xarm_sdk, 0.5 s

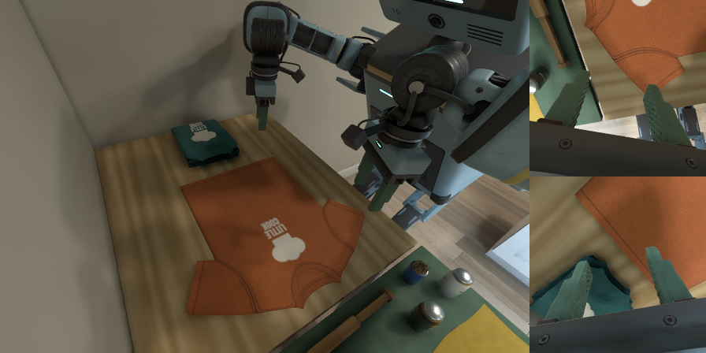R 496 -178 187, 0 0 -100, 36 93 0, 56. L 451 176 224, 0 0 -100, -36 -93 1, 56. Base. Camera 784 356 536, -38 -63 -68, -89 45 8
right.set_servo_cartesian([495.9, -177.9, 187.4, -179.8, -0.1, 159.2])
right.set_gripper_position(432)
left.set_servo_cartesian([450.9, 175.7, 224.4, 179.7, 0.1, -20.9])
left.set_gripper_position(434)
base.move(0.0, 0.0, 0.0)

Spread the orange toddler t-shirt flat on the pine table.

right.set_servo_cartesian([573.9, -171.8, 145.6, -179.6, 0.1, 139.0])
left.set_servo_cartesian([534.5, 197.3, 165.8, 179.4, -0.2, -40.6])
